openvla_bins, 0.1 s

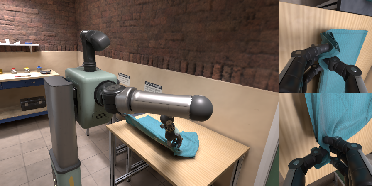R 224 327 1067, 30 79 53, 73 -55 41, 0, tips 0 -4 141, 23 4 144, 0 14 148, -23 3 143. L -120 179 1491, 31 79 53, 72 -56 41, 0, tips 0 3 141, 23 0 142, 0 -14 148, -23 -3 144. Base. Camera 737, 4 -95 -30

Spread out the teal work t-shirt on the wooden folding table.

121 137 126 132 129 124 0 128 128 128 128 128 128 128 128 128 128 128 128 121 138 125 131 129 125 0 128 128 128 128 128 128 128 128 128 128 128 128 128 128 128
